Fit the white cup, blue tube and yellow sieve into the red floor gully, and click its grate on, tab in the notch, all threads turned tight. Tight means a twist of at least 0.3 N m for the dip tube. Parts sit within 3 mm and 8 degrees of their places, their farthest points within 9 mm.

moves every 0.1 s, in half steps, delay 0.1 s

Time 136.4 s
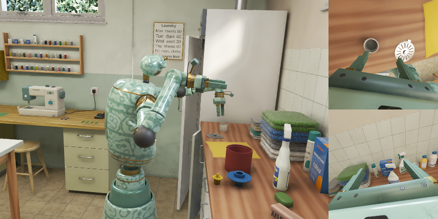C512 R568533538599508485485499401110e484584511 L606611719508598484450490414079e531573748

L535536524523496513500
L525524514515498508500
L513514506509500502500
L504508501506500500500
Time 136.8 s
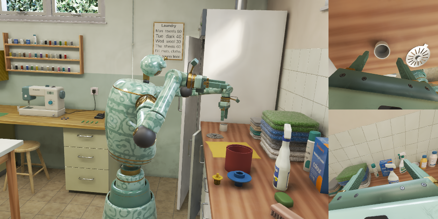C512 R568533538599508485485499401110e484584511 L613618724500600498453498412079e540568727

hold
L501500499
hold
hold
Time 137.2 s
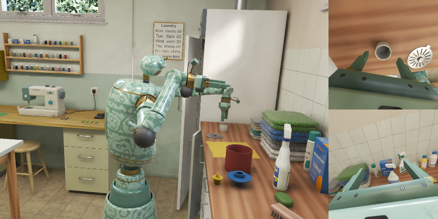C512 R568533538599508485485499401110e484584511 L613618724500600500453500412079e541568724

hold
L500502500
L499508501
L497516500
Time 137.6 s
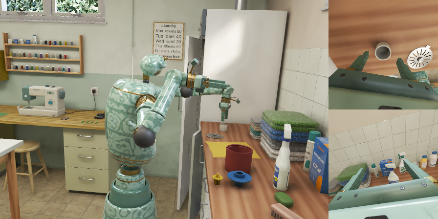C512 R568533538599508485485499401110e484584511 L613619724500600500453500412079e541568724

L497528500
L499538501
L499540501
L499536501
